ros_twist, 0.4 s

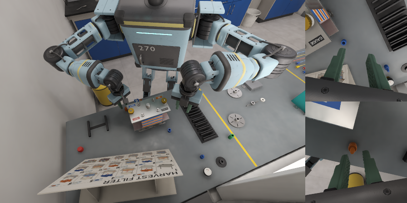R 381 -149 65, 1 0 -100, 85 -52 0, 24. L 430 177 189, 1 -1 -100, 22 97 0, 37. Base. Camera 783 121 726, -56 -13 -82, -18 98 -4

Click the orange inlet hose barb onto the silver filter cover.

right_twist: {linear: {x: -0.011, y: 0.012, z: -0.007}, angular: {x: 0.00, y: 0.00, z: 0.05}}
right_gripper: {position: 0.024}
left_twist: {linear: {x: -0.032, y: 0.219, z: -0.027}, angular: {x: 0.00, y: 0.00, z: 0.05}}
left_gripper: {position: 0.037}
cmd_vel: {linear: {x: 0.000, y: 0.000}, angular: {z: 0.000}}
